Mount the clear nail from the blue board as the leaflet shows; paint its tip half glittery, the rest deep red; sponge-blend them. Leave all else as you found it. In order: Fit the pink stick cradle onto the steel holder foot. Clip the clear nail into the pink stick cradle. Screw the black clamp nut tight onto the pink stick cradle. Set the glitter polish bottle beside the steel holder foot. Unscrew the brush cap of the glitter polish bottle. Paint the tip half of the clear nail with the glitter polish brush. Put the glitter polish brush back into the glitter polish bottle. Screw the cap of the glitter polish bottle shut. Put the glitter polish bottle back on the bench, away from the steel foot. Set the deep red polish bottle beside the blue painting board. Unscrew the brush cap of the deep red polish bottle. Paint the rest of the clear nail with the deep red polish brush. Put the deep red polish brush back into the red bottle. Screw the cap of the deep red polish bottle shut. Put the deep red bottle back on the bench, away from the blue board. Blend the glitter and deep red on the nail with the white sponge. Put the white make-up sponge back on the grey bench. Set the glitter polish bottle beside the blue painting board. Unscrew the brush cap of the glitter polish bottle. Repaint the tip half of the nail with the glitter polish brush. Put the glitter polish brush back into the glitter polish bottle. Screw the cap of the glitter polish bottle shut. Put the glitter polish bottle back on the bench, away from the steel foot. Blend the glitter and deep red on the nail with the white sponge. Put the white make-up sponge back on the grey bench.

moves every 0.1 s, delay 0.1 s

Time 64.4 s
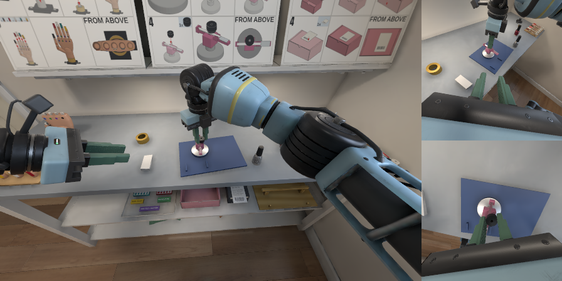C543 R491591347499600500588500547024e548547296 L450567307566557549560500420026e356546230 E499543

R500507500500554500500
R500508500500554500500
R500508500500554499500
R500508500500554499500
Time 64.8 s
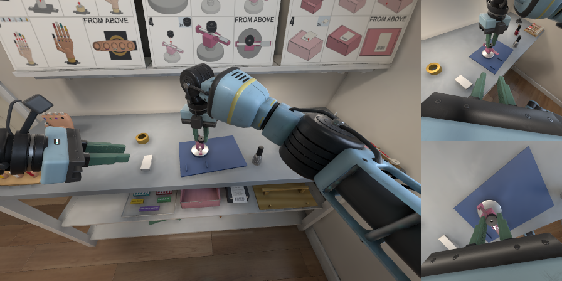C543 R491591347500600500595500468024e548548296 L450567307566557549560500420026e356546230 E499543

R500509500500554500500
R500509500500554500500e498511499
R500510500499554500500
R499510500499555500500
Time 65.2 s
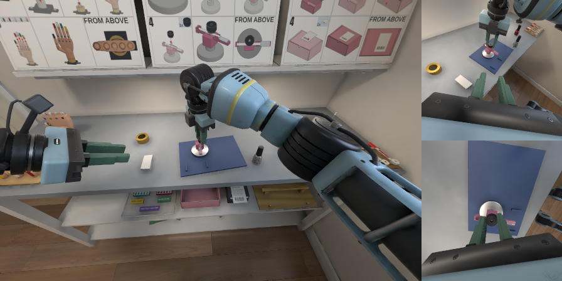C543 R491591347500600500543500410024e547550296 L450567307566557549560500420026e356546230 E499543

R499510500500553500500
R499510500500536500500
R500510500499515500500
hold
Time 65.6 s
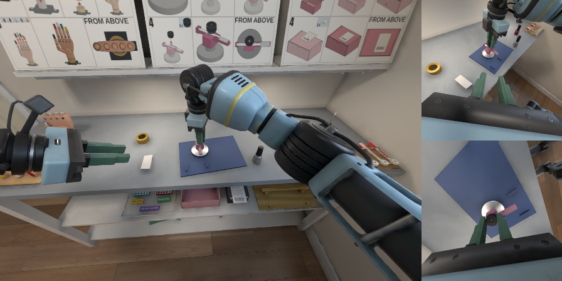C543 R491592347500600500475500403024e546551295 L450567307566557549560500420026e356546230 E499543

hold
R500505500
R500501500499502500517
R500500500
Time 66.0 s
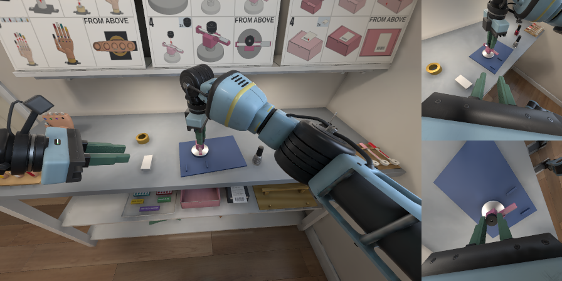C543 R491592347500600500473500404024e546551295 L450567307566557549560500420026e356546230 E499543

hold
hold
R499498499
R500493500
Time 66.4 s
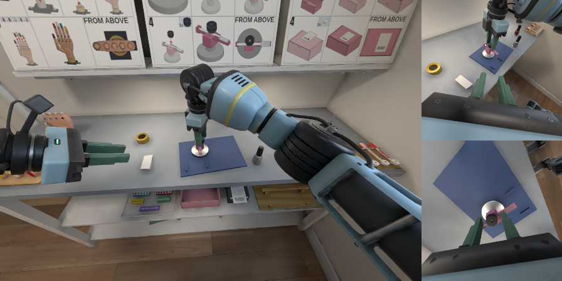C543 R491592347500600499471499404041e546551295 L450567307566557549560500420026e356546230 E499543

R500487499500499499515
R504482496500494497500
R508479491499487494500
R513482486499479490500e508484502
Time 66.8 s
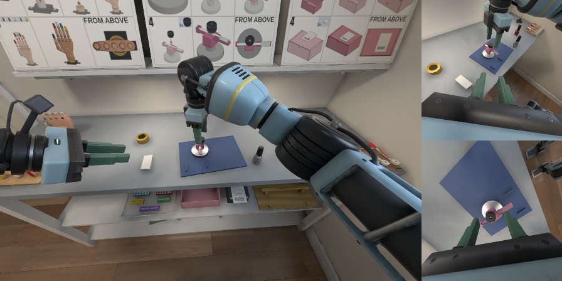C543 R492587346502600499475500403056e546548295 L450567307566557549560500420026e356546230 E499543

R516488481499472487500e514479503 L501500501499502501512
R519491480500470485500e520474502 L505501502498507502500
R519491481501469485500e519470501 L511502504497514504500
R519492482503469485500e520466499 L519505509496526509500
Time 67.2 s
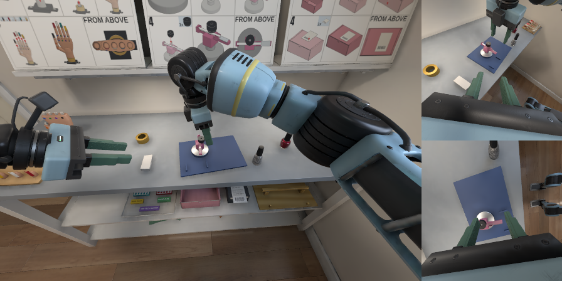C543 R499580337522597505518501402056e552539296 L451567308568560543554500416038e356546232 E499543

R519492484505469486500 L527505512495537513500
R521494486506470487500e525477497 L532505513496544516500
R521496489508470488500e526482497 L531505514498547517500
R521498492510470489500e529485496 L529506515501548517500
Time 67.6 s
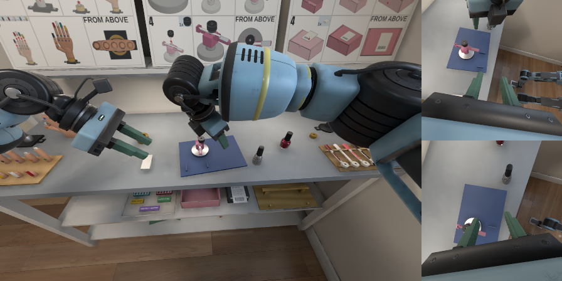C543 R508577331535590527561500420056e562527295 L462569313567574501501501400038e368549257 E499543

R521501495510469490500 L528507517504548517500
R523501497511469492500 L528505519508547516500
R524503498513470493500 L527505521511547514500
R523504499514470495500 L527505523513547512500e566472526
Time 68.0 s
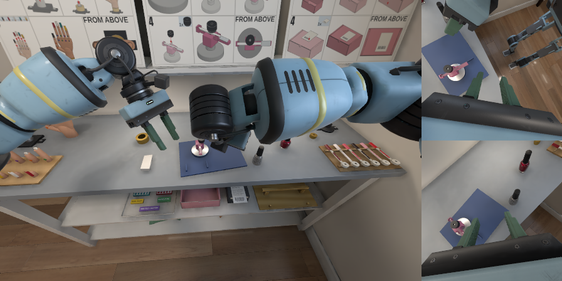C543 R517577329527578556590500456056e576522293 L474571320536589470435500424038e397544284 E499543

R521504499514469496500 L527505525515547510500e561464516
R521504497514469498500 L527504526517547507500e555470509
R520504496514469500500 L528504527518546504500
R519504497514469502500 L529505528518545501500
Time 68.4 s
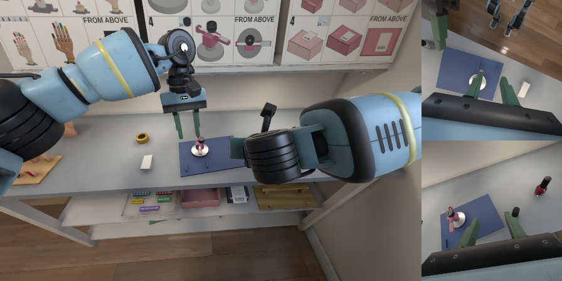C543 R526579328504565576600500495056e598523287 L484573330507597475403501476038e424532292 E499543

R517503498514471503500e562521458 L527504526516542499500
R513502497511478503500e545516463 L518502518511528498500
R508501496507484503500e533521470 L508501509506513498500
R504501496505488503500e527535473 L503501505503506499500
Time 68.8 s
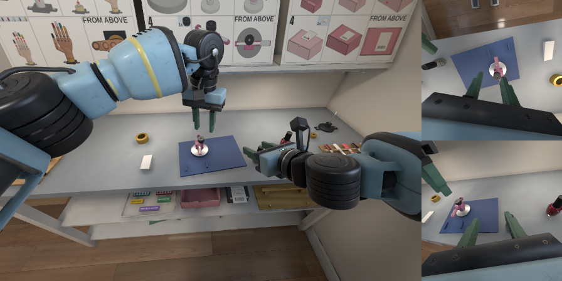C543 R533580327467547582593500537056e622531271 L495574340498600496406500534038e437530293 E498543

R506502497504489503500e526545470 L504501504502505499500
R509502497504489502500e522542468 L505501503502506499500
R511502497505488503500e520531465 L503500503502505499500
R512506497506485504500e519523462 L501500501
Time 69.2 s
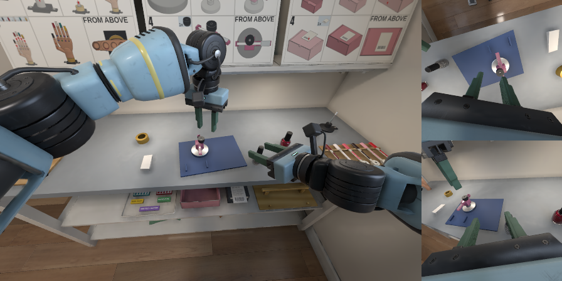C543 R536581325454542578586501551056e633547258 L497575341500600499409500541038e438530293 E499543

R514510497507483505500e516517463
R517517500506487505500e511514470
R521526504e506516478
R520530506501498501500e503517484
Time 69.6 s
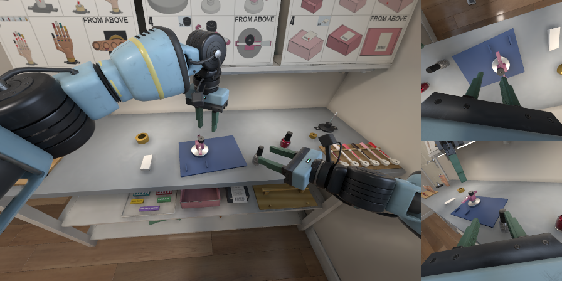C543 R542585324436532570574500568056e640555243 L498575342500600500410500543038e438530293 E499543

R516526505e500515490
R510517504e500508495
R504508502e500504498
hold
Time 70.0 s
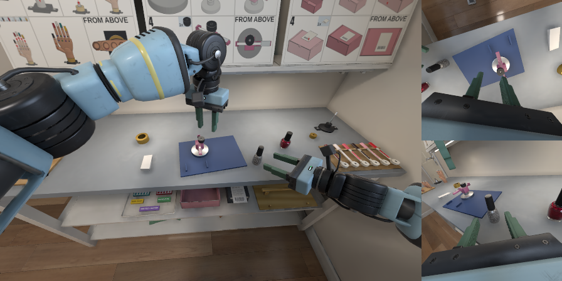C543 R549596327434531569572500569056e641561238 L497575342500600500410500543038e438530293 E499543

hold
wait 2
R497502503
R494505506
R489509512e492515512
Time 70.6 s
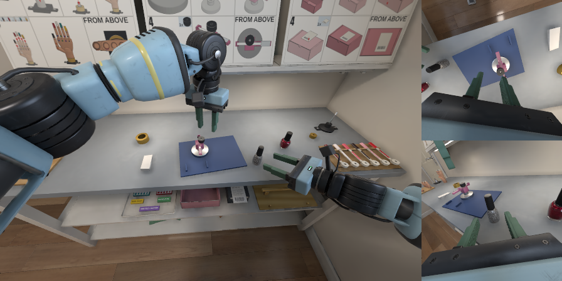C543 R549596327434531569572500569056e640562239 L498575342500600500410500543038e438530293 E499543

R485512516499500500500e488521516
R484511516e487521516
R486509514e488518513
R490505510e491513509
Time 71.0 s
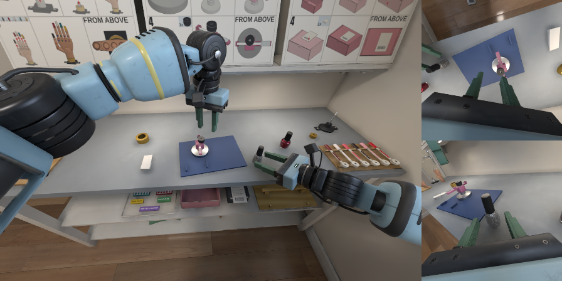C543 R544600332434531569572501569056e636569245 L498575342500600500410500543038e438530293 E499543

R495503506500500499465e495507505
R498501502
hold
hold
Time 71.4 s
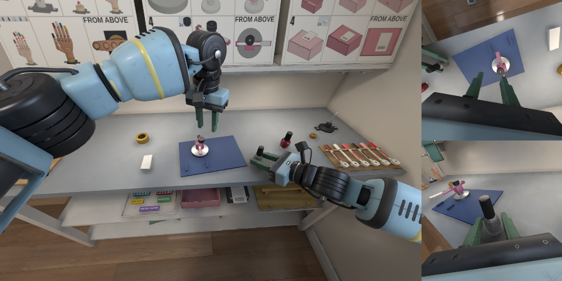C543 R540602336434532569572500569034e633573248 L498575342500600500410500543038e438530293 E499543

hold
R499497501497500498500
R497493501493500494500e499488511
R493487501488501488500e494486520
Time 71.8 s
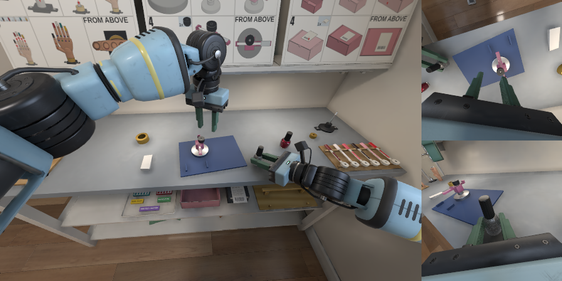C543 R540602336435534568572501569032e633572249 L498575342500600500410500543038e438530293 E499543

R486485498484498484500e488483530
R473488495488486487500
R462493494495474494500
R457497495499469499500
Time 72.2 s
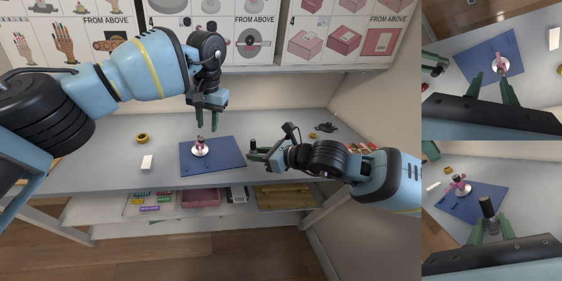C543 R533596336439557555567500575032e629565260 L497575342500600500410500543038e438530293 E499543

R454499495501470502500
R453503498504477510500
R455506502506486517500 L501500500
R464509505506493519500 L505502500
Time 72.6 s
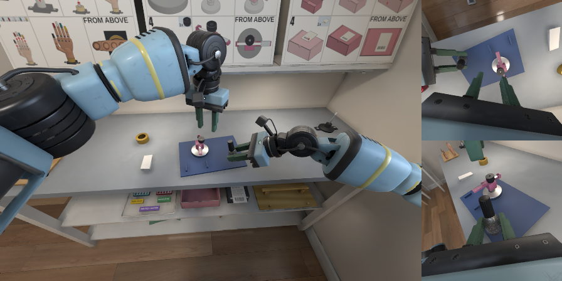C543 R514596334419553526531500595032e618568271 L497575342500600500410500543038e438530293 E499543

R474509505505498517500 L511504501
R487509503503501510500 L519508501
R496509501501501504500 L525510501
R501506501 L521509501
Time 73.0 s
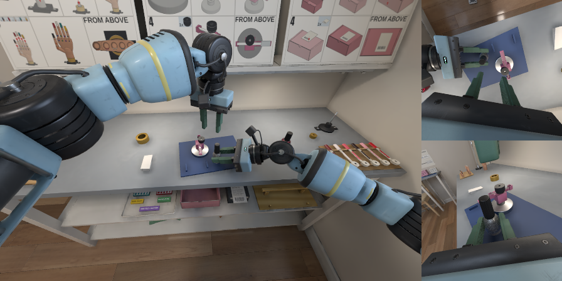C543 R502600336408531524526500597032e610582271 L502576342500600500410500543038e443531293 E499543

R501506500 L514506501
L506503501
hold
hold
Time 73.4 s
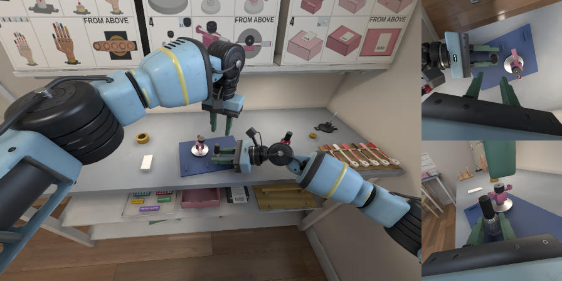C543 R502600336408530525526500597032e609584270 L509579342500600500410500543038e450533293 E499543

hold
hold
hold
L501501501
